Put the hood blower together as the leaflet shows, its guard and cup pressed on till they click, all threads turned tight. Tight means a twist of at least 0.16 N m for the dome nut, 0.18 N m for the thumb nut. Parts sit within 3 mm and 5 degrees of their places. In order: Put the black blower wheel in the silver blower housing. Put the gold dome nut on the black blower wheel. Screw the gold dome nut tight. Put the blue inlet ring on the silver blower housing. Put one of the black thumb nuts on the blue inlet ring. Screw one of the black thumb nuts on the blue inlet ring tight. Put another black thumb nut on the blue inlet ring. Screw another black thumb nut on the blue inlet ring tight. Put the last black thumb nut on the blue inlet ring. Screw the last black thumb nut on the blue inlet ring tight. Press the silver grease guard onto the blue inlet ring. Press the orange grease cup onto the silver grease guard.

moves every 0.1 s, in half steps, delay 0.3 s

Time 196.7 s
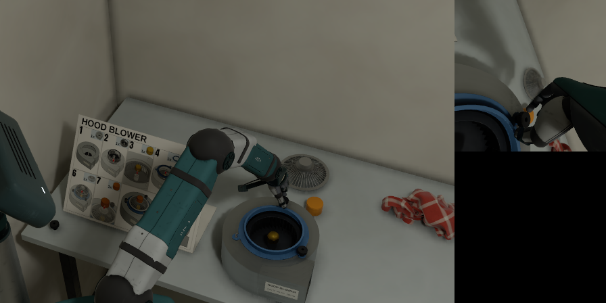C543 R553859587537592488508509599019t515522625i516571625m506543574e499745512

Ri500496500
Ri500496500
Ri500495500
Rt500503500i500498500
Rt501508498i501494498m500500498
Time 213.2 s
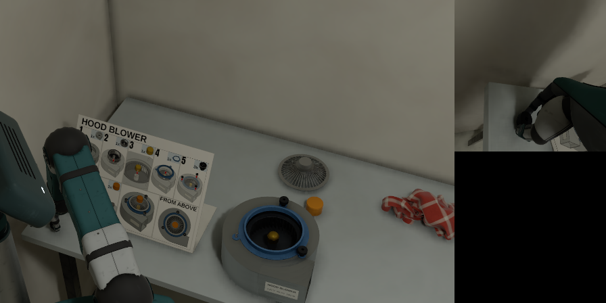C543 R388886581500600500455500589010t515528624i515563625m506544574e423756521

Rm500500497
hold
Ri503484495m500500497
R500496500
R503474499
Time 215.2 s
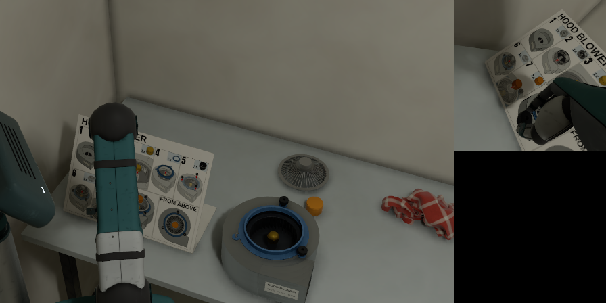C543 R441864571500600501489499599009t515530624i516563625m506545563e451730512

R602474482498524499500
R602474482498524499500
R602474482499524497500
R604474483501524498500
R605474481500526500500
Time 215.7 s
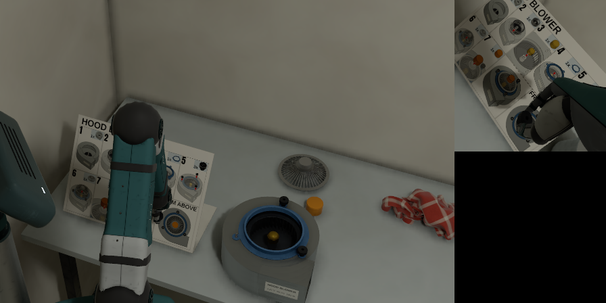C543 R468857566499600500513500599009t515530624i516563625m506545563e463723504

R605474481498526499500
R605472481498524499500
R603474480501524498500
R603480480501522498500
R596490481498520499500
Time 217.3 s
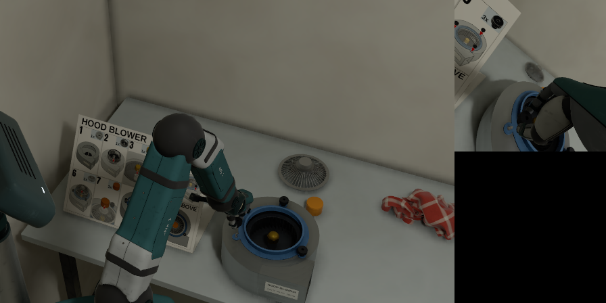C543 R519849556500600500553500585009t515530624i516563625m506545563e484720493

R497532496
R499524497
R500518500
R500514500
R500510500
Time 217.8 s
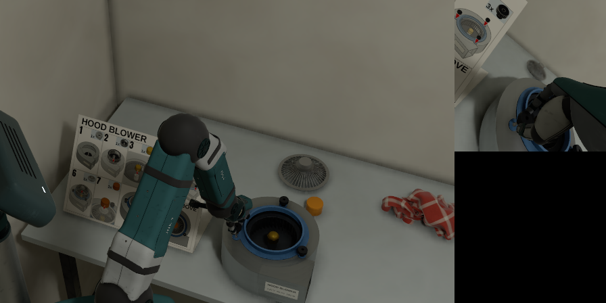C543 R519855555500600500553500585009t515530624i516563625m506545563e486723496

hold
hold
hold
R500504500
R500508500t501510497i502488496
R500506500t500503499i500496499
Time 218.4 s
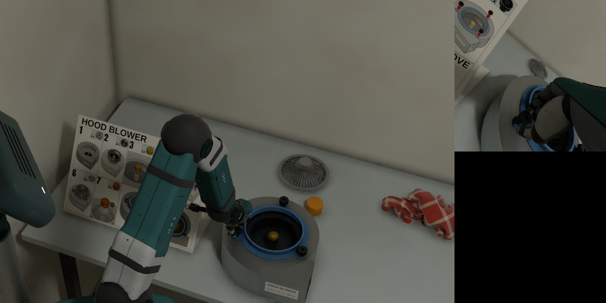C543 R519858555500600500553500585009t515530624i516563625m506545563e488725498

Rt500499500i500501500
Rt500497500i500503500
Rt500496500i500505500
Rt501493500i500507500m500499505
Rt500496501i499505500m500498507
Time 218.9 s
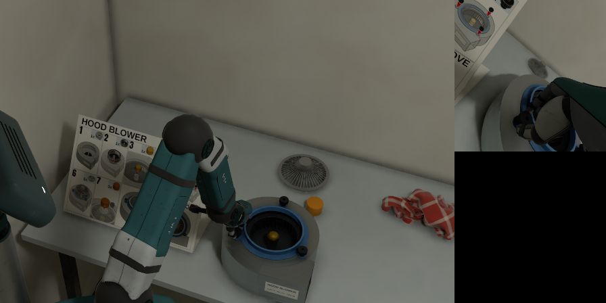C543 R519859555500600500553500585011t515528624i516564626m506545563e488726499

Rm500498508
Rm500500506
Rm500501504
R500500500503500499500m500500502
R503498504516500491500m500500502
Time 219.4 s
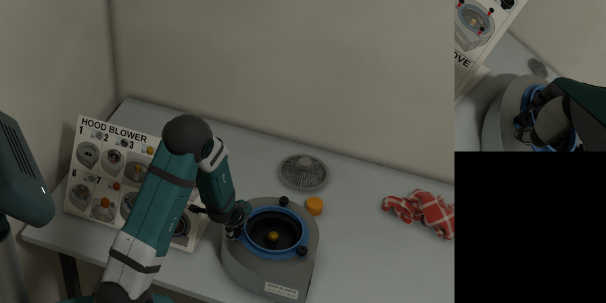C543 R519859555500600500553500585020t515522625i515572626m506543570e488726499

R503496508527500483500
R497496514521498486500
R493498521509496496500i500499500
R493500526503496499500
R498500526t502505499
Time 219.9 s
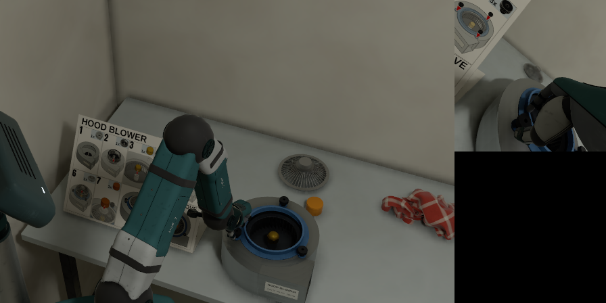C543 R520858556507599511553487584020t515522625i515572626m506543574e489727500

R505502525500498500500t502507499
R511502522t501509498
R517500518t499510498
R521498511500502500500t497510498
R523500503500504500500t495507499
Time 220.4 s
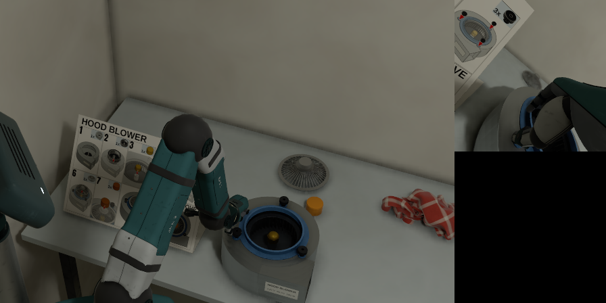C543 R519858562509599515550483585025t517516625i515571626m506543574e488728502

R522500498500504500500t493504500
R516498491500504500500t493500500
R513494484500504500500t494496501
R508496480t497495501
R504500480500502500500t499494501
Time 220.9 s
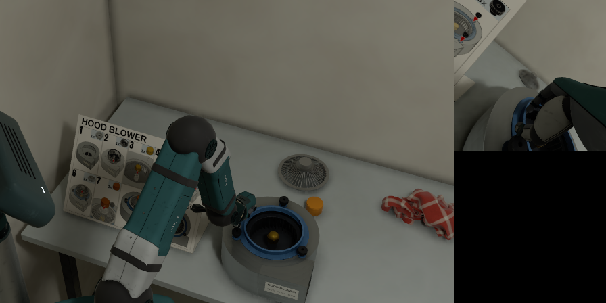C543 R524858564509599515552483584012t517530623i515571626m506543574e490729502

R497504480500502500500t500493501
R491506482t501493501
R484506483t503492501
R481504490500498500500t504491501
R479502498500496500500t505492501
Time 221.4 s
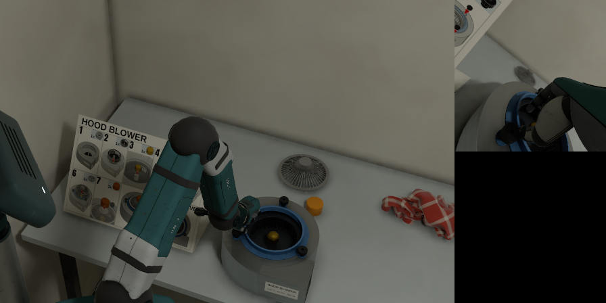C543 R526858559510598515555482582014t511528623i515571626m506543574e491728500

R476502503500494500500t507494501
R478500511t508498501
R484500517500496500500t507501501
R492500520500496500500t504504500
R498500521500496500500t502505500
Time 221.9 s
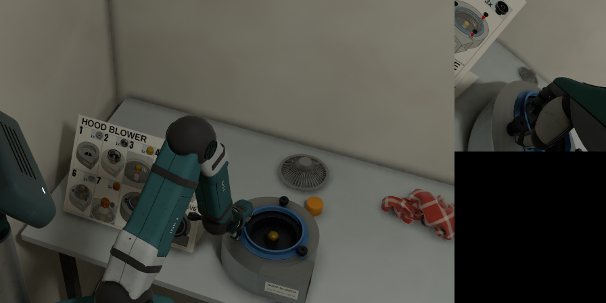C543 R521858557510598515552483583025t512517624i515571626m506543574e489728501

R503500520t500506500
R509500518t498506500
R515500515500502500500t497506499
R519500510t496507499
R522498505500504500500
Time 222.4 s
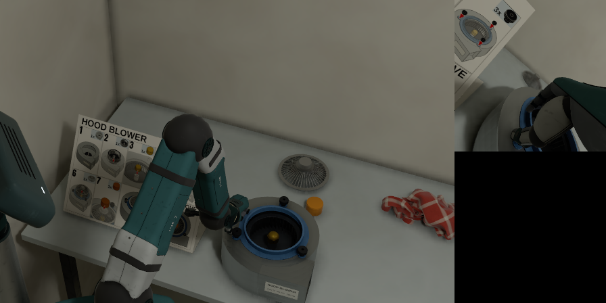C543 R519858562509599515549483585024t519518625i515571626m506543574e488728502

R522498496500504500500t493504499
R520498488500504500500t492501499
R516496483500504500500t492498500
R508498480500504500500t494495500
R502500479t497494500
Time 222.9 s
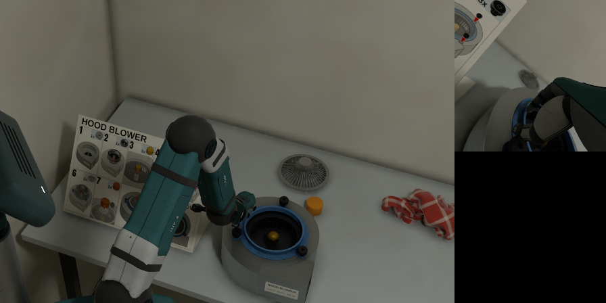C543 R524858564509599515552483584015t520527624i515571626m506543574e490729502

R495504479500502500500
R490506481t501493501
R485504485500498500500t503495501
R481502490t504494502
R480500496500496500500t505495501
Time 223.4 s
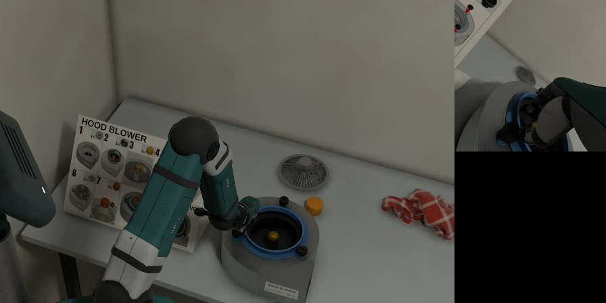C543 R526858559509599514555483582017t511525623i515571626m506543574e491728500

R478502504500496500500t507496501
R480502512500496500500t508499501
R484500517500496500500t508502501
R492500520500496500500t507504500
R497500523t505506500
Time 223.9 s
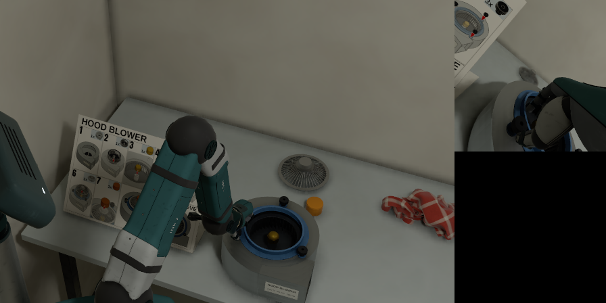C543 R521858557509598515552483583024t511518624i515571626m506543574e489728501

R504500522t502508499
R509500518t499507499
R515498515
R519498510500502500500t496505499
R521500502500504500500t494503499
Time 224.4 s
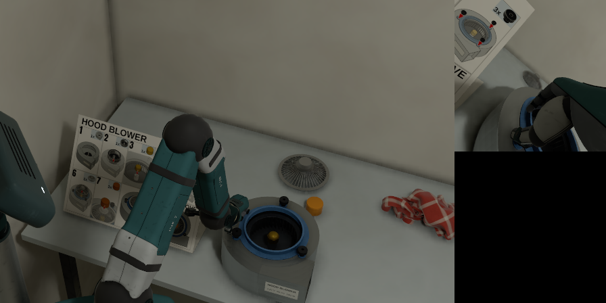C543 R519858562509599515550483585023t520519625i515571626m506543574e488729502

R522500493500504500500t493501500
R518498487500504500500t492499500
R513496484500504500500t492496501
R508498481t494494501
R502502479500502500500t496493501
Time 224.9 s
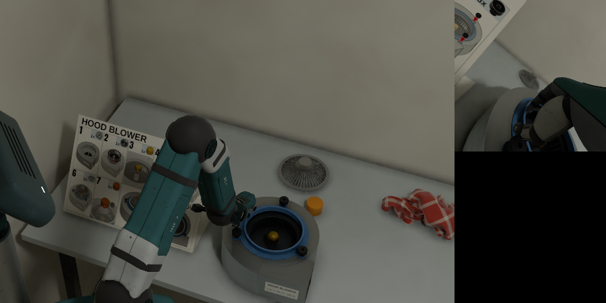C543 R524858564509599515552483584014t520528623i515571626m506543574e490729502

R496504478t499493500
R492506480
R493506487500500500500t502492501
Rt503493501
Rt505495501
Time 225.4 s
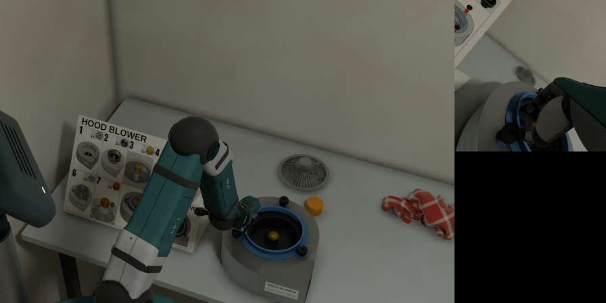C543 R526858559510598514555483582016t511526624i515571626m506543574e491728500

hold
R498500499t505500501
R490500497500498500500t505501501
R484500496t506502500
R479500498500496500500
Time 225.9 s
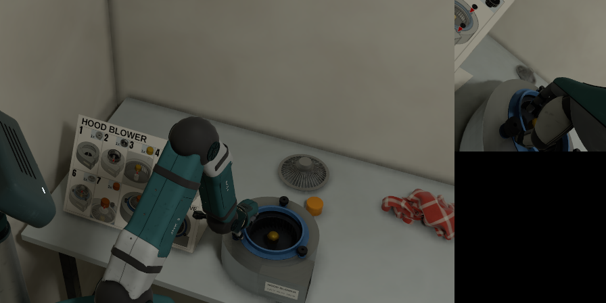C543 R525858558510598514555483582024t512518624i515571626m506543574e491728500

R478500504500496500500t507503500
R480500512500496500500t507504500
R484500517500496500500t506505500
R491500522500496500500t505507499
R497500523t503507499
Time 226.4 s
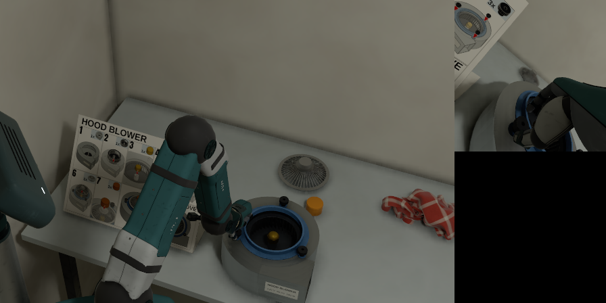C543 R520858557509599514552483584025t514517625i515571626m506543574e490728501

R504498522t501508499
R509498521t499507499
R515500515t497504499
R519500508500502500500t497502500
R521500502500504500500t495501500
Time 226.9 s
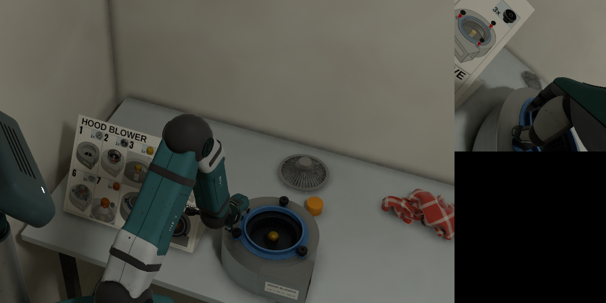C543 R519858563509599515550483585018t520524624i515571626m506543574e488728502

R521500495500504500500t495499500
R517498489500504500500t494497500
R513494484500504500500t494495501
R508498480500504500500t495493501
R502502479t497493501
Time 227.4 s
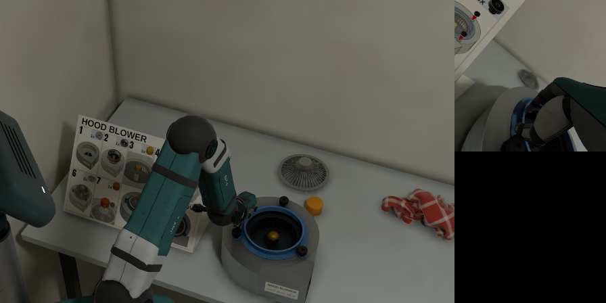C543 R524858564509599514552483584014t519528624i515571626m506543574e490729502

R496506478500502500500t498492501
R491506479t500491501
R483506484500498500500t502490501
R479504489t503492501
R477502497500496500500t505494501
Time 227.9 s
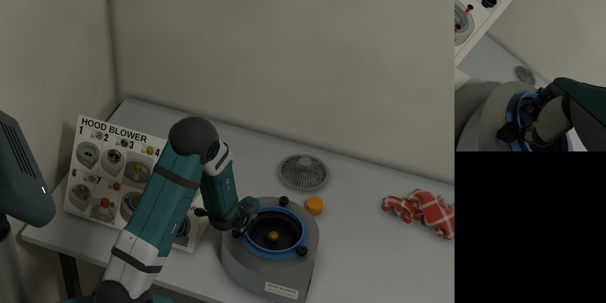C543 R526858559510598514555483582016t511526624i515571626m506543574e491728500

R478500504500496500500t506497501
R481500510500496500500t507499501
R484500517500496500500t506502500
R489500521500496500500t505504500
R495500522500496500500t502506500
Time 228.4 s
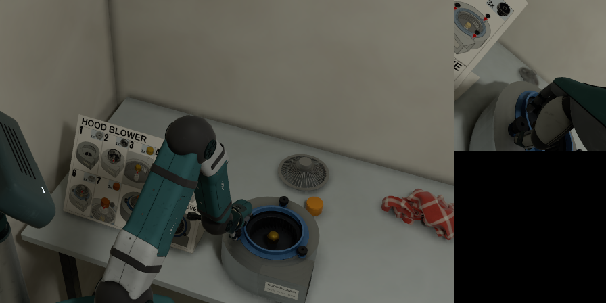C543 R520858558509599515552483584026t512516625i515571626m506543574e490728501

R505500521t501507499
R510500519t499507499
R515498515500502500500t498507499
R519500510t497506499
R521500502501504498500t496505499
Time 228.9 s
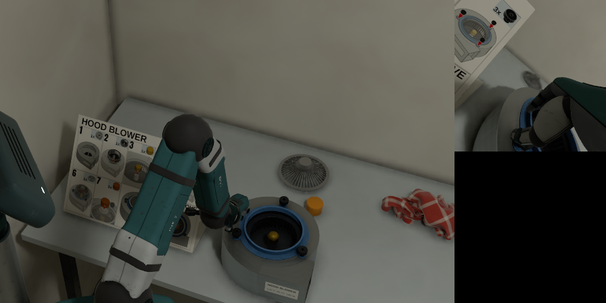C543 R519858563509599515549483585024t519518625i515571626m506543574e488729503

R521500495500504500500t494503499
R517496489500504500500t493500500
R514494482500504500500t493497501
R508498480500504500500t495496501
R502502479t497495501
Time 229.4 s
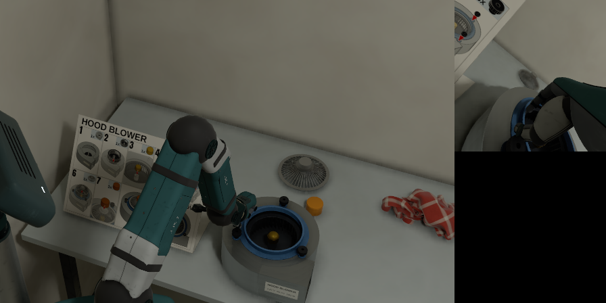C543 R524858564509599515552483584014t518528623i515571626m506543574e490729503

R496506478500502500500t499494501
R491504482t501494501
R485504485t503493501
R481504490500498500500
R477502497500496500500t505493501
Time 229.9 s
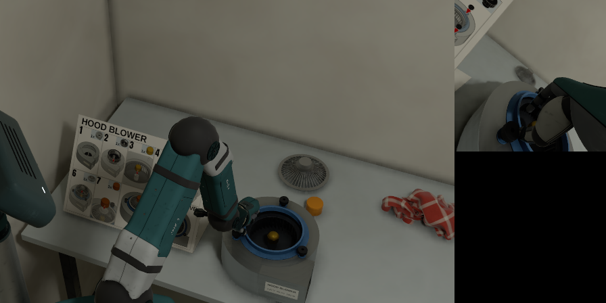C543 R526858559510598515555482582016t511526624i515571626m506543574e491728501

R478502504500494500500t507495501
R480500512500494500500t508498500
R484500517500496500500t508501500
R492500520500496500500t506504499
R497500523t505506499
